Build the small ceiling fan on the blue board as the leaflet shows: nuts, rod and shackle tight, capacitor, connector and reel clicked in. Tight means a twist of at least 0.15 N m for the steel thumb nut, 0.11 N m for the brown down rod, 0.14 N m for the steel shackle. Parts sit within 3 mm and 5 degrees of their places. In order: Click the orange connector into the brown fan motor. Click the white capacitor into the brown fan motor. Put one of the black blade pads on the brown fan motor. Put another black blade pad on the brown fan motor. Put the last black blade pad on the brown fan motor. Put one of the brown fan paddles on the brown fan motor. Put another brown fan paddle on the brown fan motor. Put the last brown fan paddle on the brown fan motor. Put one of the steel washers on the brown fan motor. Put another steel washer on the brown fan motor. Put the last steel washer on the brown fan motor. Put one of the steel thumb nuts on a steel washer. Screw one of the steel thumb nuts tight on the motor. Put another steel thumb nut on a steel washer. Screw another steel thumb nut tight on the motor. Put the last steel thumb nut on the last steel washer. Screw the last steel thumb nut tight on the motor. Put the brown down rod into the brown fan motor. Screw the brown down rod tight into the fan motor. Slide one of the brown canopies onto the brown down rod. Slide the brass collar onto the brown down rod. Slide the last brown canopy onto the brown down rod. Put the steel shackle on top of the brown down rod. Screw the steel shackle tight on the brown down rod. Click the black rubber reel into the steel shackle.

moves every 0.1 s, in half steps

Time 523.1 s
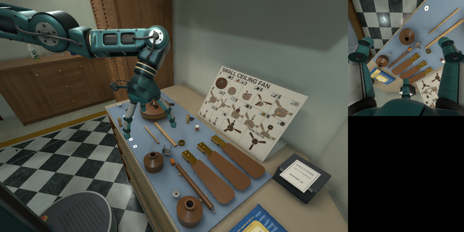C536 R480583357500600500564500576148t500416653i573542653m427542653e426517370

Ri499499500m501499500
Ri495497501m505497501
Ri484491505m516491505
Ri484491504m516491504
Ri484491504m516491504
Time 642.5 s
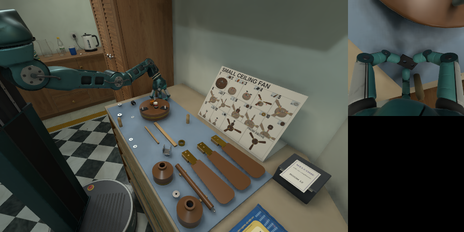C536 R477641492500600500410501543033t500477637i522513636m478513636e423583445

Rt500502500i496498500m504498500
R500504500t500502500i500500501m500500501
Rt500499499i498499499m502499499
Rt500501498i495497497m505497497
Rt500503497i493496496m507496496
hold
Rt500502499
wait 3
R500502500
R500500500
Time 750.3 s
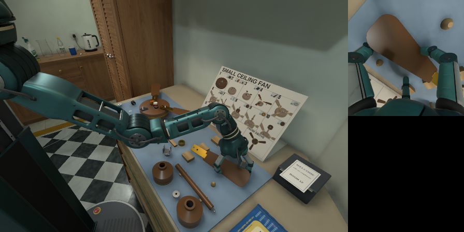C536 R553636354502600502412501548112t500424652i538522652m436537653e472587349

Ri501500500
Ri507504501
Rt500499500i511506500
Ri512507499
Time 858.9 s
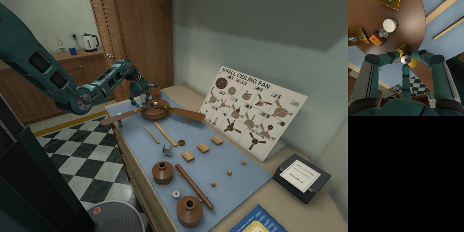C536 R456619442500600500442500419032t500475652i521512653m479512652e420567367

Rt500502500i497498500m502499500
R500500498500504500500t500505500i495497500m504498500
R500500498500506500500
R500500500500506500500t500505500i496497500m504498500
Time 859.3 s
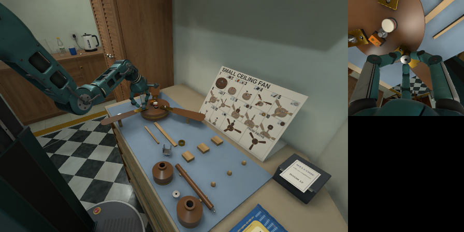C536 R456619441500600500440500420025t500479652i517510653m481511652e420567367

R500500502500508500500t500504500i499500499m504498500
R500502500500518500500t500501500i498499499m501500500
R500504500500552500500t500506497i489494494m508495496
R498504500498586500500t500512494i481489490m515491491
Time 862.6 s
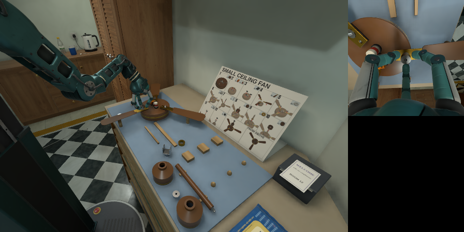C536 R456620442500600500400500492031t500476652i521512652m479512652e420562377

R500500498502394500500m499500500
R500502498502394500500
R502502498500400500500
R502500500502436500500
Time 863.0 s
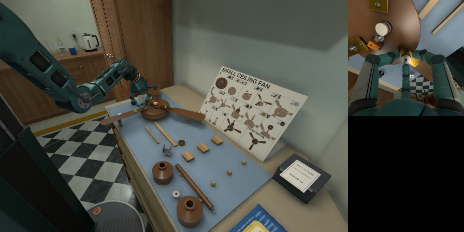C536 R456620442500600499434500425033t500475653i521512653m479512652e420567368

hold
hold
R500500500
Rt500504500i497498500m502499500
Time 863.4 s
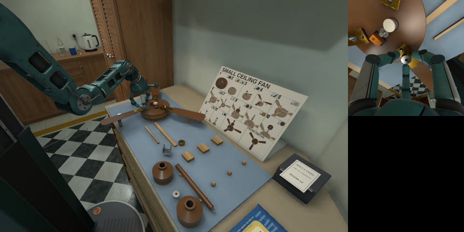C536 R456620442500600501442501418033t500475653i521512653m479512652e420567366

R500500500500502500500t500506500i495497500m504498500
R500500500498504500500t500506500
R500500500498504500500t500505500i495497500m504498500
R500500500500506500500t500501500i499499500m504498500
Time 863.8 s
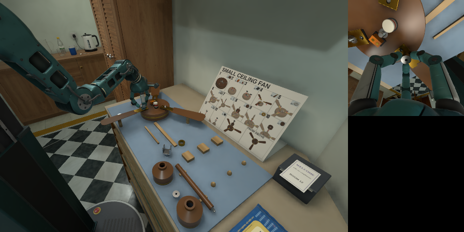C536 R456620442500600500441500420024t500481653i518510653m482511652e420567367

R500500498500508500500t500505498i493496497m505497498
R500502498500518500500t500511494i486492492m511493493
R500502500500552500500t500513493i484491491m513492492
R498502500500586500500t500511495i487492493m511494494
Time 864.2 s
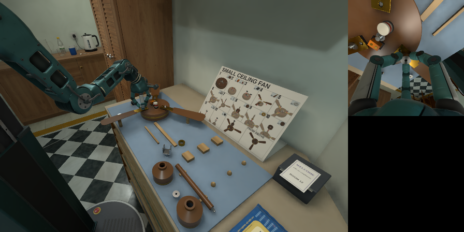C536 R456620442500600500426500433019t500483652i515509652m485509651e420567368

R498502500500602500500t500512494i486492492m512493493
R498500500500606500500t500515493i482490490m516491491
R498500500500608500500t500517492i480488488m518490490
R500500500498608500500t500518490i479487486m519489488
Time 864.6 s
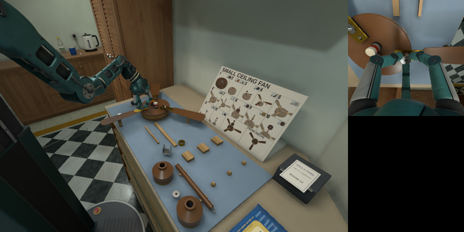C536 R456620442500600501400500503018t500483652i515509652m485509651e420562378

R500500500498606500500
R500500500498606500500t500518491i479488487m519489489
R500500500500606502500m519488488
R500500500500606502500t500519490i478487486m520488487
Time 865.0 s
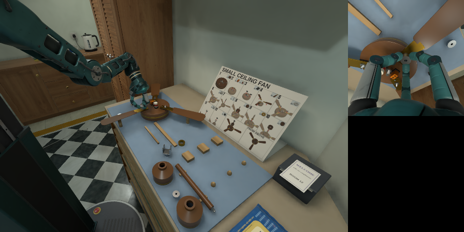C536 R456620442500600501431500573018t500483652i515509652m485509651e425552392

R500500500500606500500
R500500500498600500500
R500500500498564500500
hold
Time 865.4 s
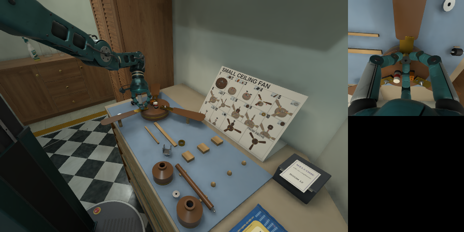C536 R456620442500600500490500600018t500483652i515509652m485509651e432539402

R500498498t500516492i482488489m516490491
Rt500513494i485490492m513492493
Ri485490492m513492493
Rt500511495i488492493m511493494
Rt500504498i495497498m504497498
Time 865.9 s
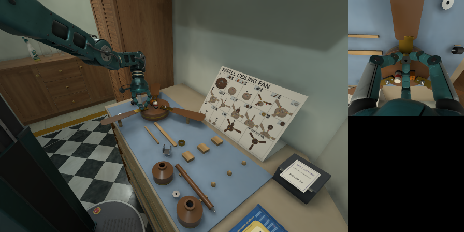C536 R456620442500600500491500600018t500483652i515509652m485509651e432539402

R500498500502496500500t500499500i500500499m499500500
R500498500502492500500t500499500i501500500
R500500500500482500500t500498500i501501500m499501500
R500500500500448500500t500498500i501501500m498501500
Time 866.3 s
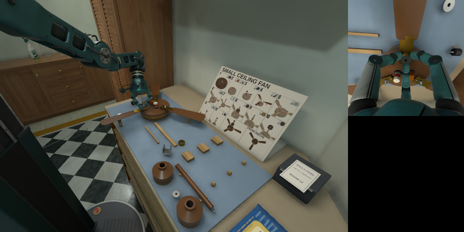C536 R456620442500600500485500599023t500481652i517510652m483510652e432541400

R500500500500412500500t500496500i503502500m497502500
R498500500500396500500i503502499
R500498500500394500500m499501500
R500500498500394498500t500499500i502501500m499501500
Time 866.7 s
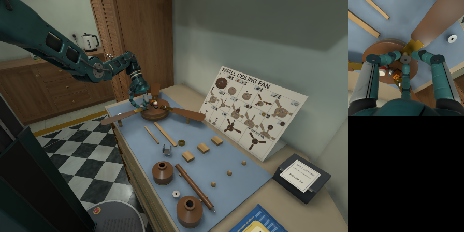C536 R456620442499600500431499573029t500477652i520511652m480511652e424552391

R499500496500392498500t500499500
R500500498502392500500t500499500
R500500498502394500500t500499500m499501501
R500502498500394500500
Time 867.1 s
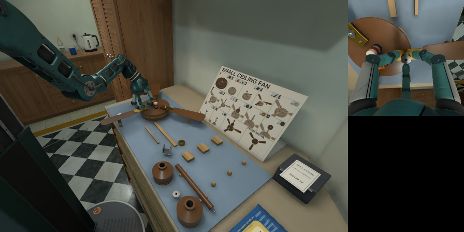C536 R456620442499600500400499492031t500476652i521512652m479512652e420563377

R500502498500394500500
R500500498502392500500
R500500500502400500500
R502500500502438500500
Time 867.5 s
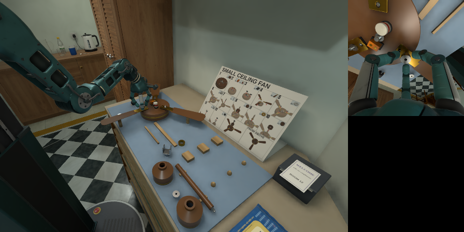C536 R456620442500600500434500425032t500475652i521512652m478512653e420567367

R502500500502478500500
R500500500500496500500
hold
hold
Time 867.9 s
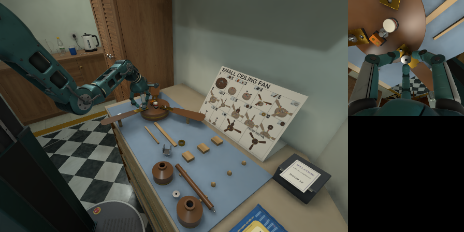C536 R456620442500600500442500418032t500475652i521512652m478512653e420567367

R500500500500502500500t500503500i499499501m503498500
R500500498500504500500t500505500i497498501m505497500
R500500498500506500500t500505500i496498500
R500502500500506500500t500505500i495497500m505497500
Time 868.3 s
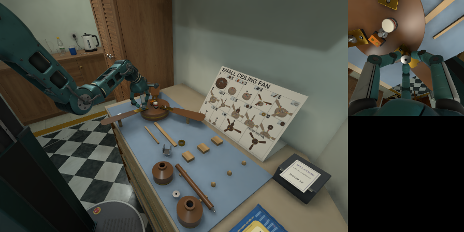C536 R456620441500600500440500420025t500480652i519511653m482510653e420567367

R500502500500508500500t500503499i496498498m504498498
R500502500500518500500t500510495i487493493m513493493
R500502500500552500500t500517491i478487486m522488486
R500502500500586500500
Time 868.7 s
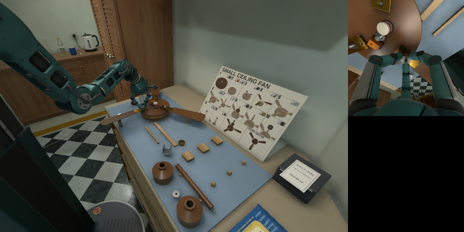C536 R456620442500600500431500427019t500482652i516509652m485509652e420567368

R500500500500602500500t500515492i482489489m519489488
R500500500500606500500t500518491i479488487m522487486
R500500500500608500500t500520489i477487485m524486484
R500500500498606500500t500521488i476486483m525485482
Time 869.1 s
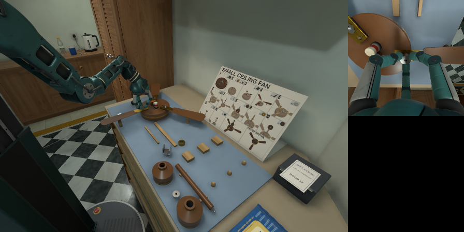C536 R456620442500600501400500493018t500482652i515509651m486508651e420562378

R500500500498606500500
R500500500500606500500i476486484m525485483
R500500500500606502500i475485483m525485482
R500500500500606502500
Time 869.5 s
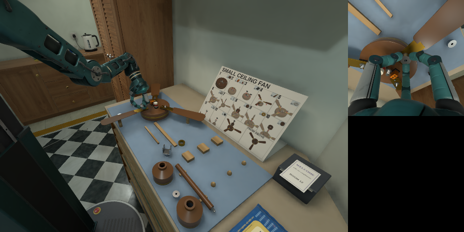C536 R456620442500600501431500573017t500482651i515508651m486508651e425552392

R500500500498606502500t500522488m526484482
R500498498498600500500
R500498498498564500500
hold
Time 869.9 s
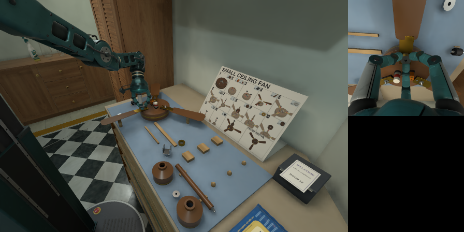C536 R456620442500600500491500600017t500483651i515508651m486508651e432539402

hold
Rt500516492i481488489m519488488
Rt500512494i486491492m515490491
R500498498500498500500t500504498i495497497m505497497
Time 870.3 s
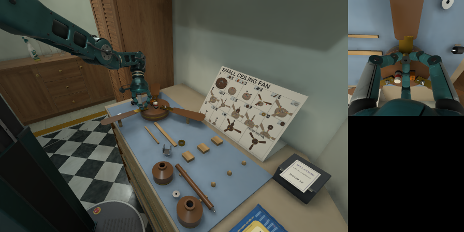C536 R456620442500600500492500600018t500482652i515509651m485508652e433538402

R500498498502496500500t500499500i500500499m500500499
R500498498502490500500t500499500i501500500m499500500
R500498498500480500500t500499500i501500500m499501500
R500498500500448500500t500498500i501501500m499501500
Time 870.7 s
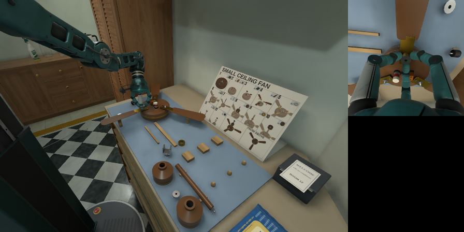C536 R456620442500600500480500598023t500480652i517510652m483510652e432541400

R500500502500414500500t500497500i502501500m498501500
R498500500500396500500i502501499
R500500498502394498500m499501500
R500500498502392498500t500499500i502501500m498501500
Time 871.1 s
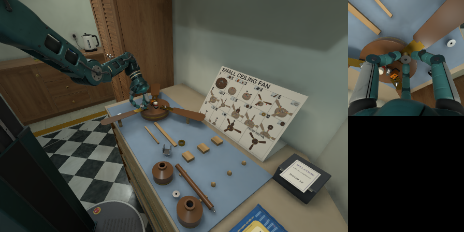C536 R456620442500600501418499558027t500478652i519511651m481511652e424553391

R500500498500392498500t500498500i502501501m498501500
R500500498500392498500m498501500
R500502498500394500500
R500502498500394500500t500499501i501501501
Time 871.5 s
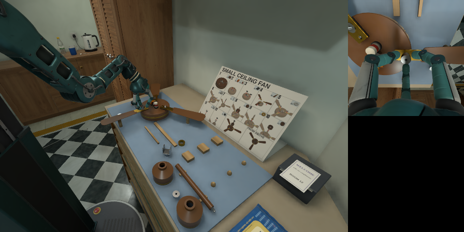C536 R456620442500600500400500492031t500476652i520512652m480512652e420562377

R500500498500394500500
R500500498502394500500m499500500
R500500500502400500500
R502500500502436500500
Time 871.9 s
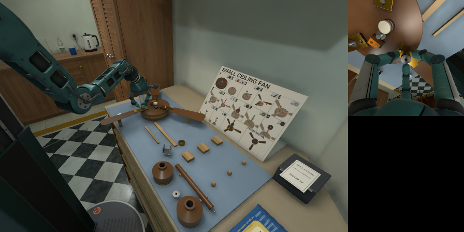C536 R456620442500600500439500421033t500475653i521512653m479512652e420567367

R502500500502476500500
hold
hold
R500500500500504500500t500504500i497498500m502499501
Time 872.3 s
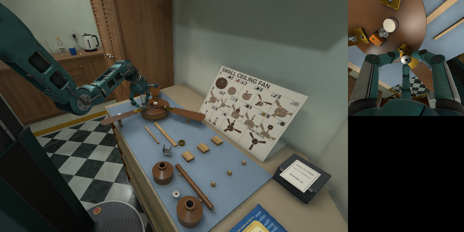C536 R456620442500600501442501418033t500475653i521512653m479512652e420567366

Rt500506500i495497500m503498501
R500500500498504500500t500506500m504498500
R500500498498506500500t500505500i495497500m505497500
R500500500500510500500t500503498i496498498m504498498
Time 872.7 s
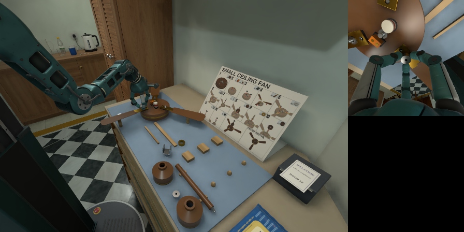C536 R456620442500600500439500420023t500481653i517510653m482510653e420567367

R500502500500518500500t500509496i489493494m511494495
R500502500500550502500t500511494i485492491m513492492
R498502500500586502500t500512494i484491491m515491492
R498502500500604500500t500514493i483490490m516491490
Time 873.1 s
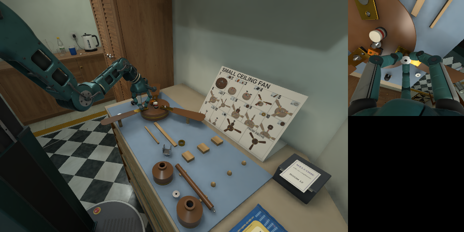C536 R456620442499600500410499455018t500482652i515509652m485509651e420566370

R500500500500608498500t500517491i480488487m519489488
R500500500498606500500t500520489i477486484m522487485
R500500500498606500500t500521488i475485483m524486484
R500500500498606500500t500522488i475485483m525485483
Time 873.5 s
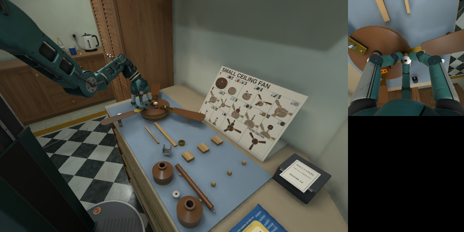C536 R456620442500600500405500532017t500483651i515508651m485509651e421560382

R500500500500606500500i474485482
R500500500500606500500
R500500500498606500500
R500500500498606502500
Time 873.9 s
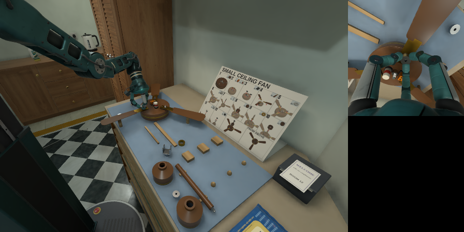C536 R456620442500600500456500590017t500483652i514508651m485508651e427548395

R500498500500600502500
R500498498500562500500
R500498498500522500500i475485483m524485483
Rt500520490i478486486m522486486
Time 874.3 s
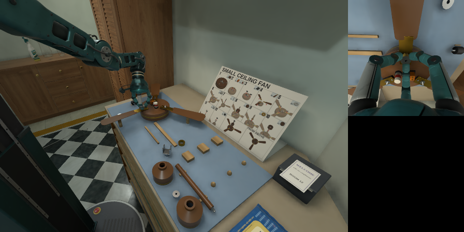C536 R456620442500600500492500600017t500483652i515508651m485508651e432540401

Rt500515492i483489490m516489490
Rt500513494i486491492m514491492
R500498498500498500500t500504498i495497497m505497497
R500498500500496500500t500499500i500500499m500500499
R500498500500492500500t500499500i501500500m499500500
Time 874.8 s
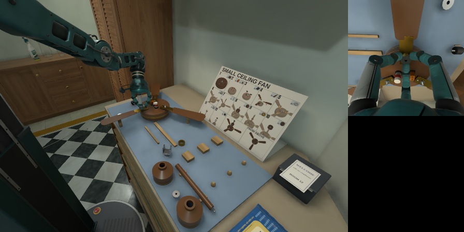C536 R456620442500600500490500600020t500482652i516509652m484509651e432540401

R500498500500480500500t500499500i501500500m499501500
R500500500500448500500t500498500i501501500m499501500
R500500500500414500500t500497500i502501500m498501500
R500500498500396500500t500497499i502501499
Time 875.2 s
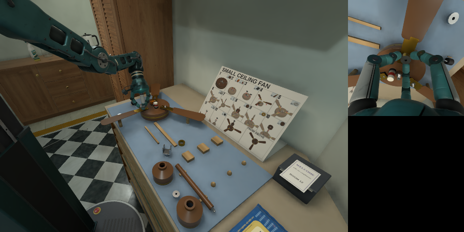C536 R456620442499600500456500590025t500479652i518510652m482510651e428546397

R500500498502392500500
R498500498502392498500t500499500i502501500m498501500
R500500498500394498500t500499501i502501501m498501501
R500500498500392498500t500499501i502501501m498501501
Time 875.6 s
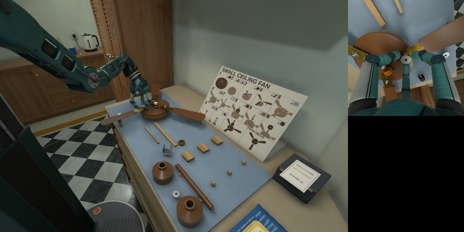C536 R456620442500600500405500531029t500476652i520511651m480511652e421558384

R500500500500392500500
R500502498500394500500t500499500m499501500
R500500498502394500500
R500500498502394500500
